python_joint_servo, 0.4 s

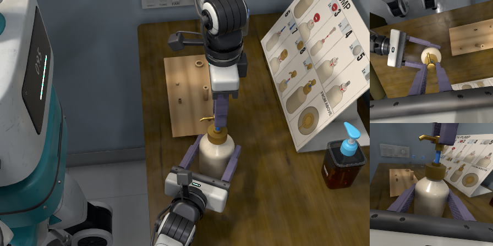R joints 32 33 -76 96 -127 -4 -12, 455 85 71, 45 87 -17, 89 -46 0, 79. L joints 106 23 -106 97 -77 79 67, 452 75 193, 1 0 -100, 6 100 0, 24. Torso joints 357. Base. Camera 326 -552 926, 5 64 -76, 99 -11 -2
right.servo_j([0.558, 0.568, -1.329, 1.671, -2.218, -0.076, -0.218])
right.gripper.move(0.079)
left.servo_j([1.843, 0.407, -1.850, 1.695, -1.345, 1.376, 1.170])
left.gripper.move(0.024)
torso.move(0.357)
base.move(0.000, 0.000, 0.000)

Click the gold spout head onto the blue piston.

right.servo_j([0.563, 0.567, -1.333, 1.668, -2.215, -0.076, -0.214])
right.gripper.move(0.073)
left.servo_j([1.811, 0.405, -1.870, 1.695, -1.377, 1.346, 1.175])
left.gripper.move(0.018)
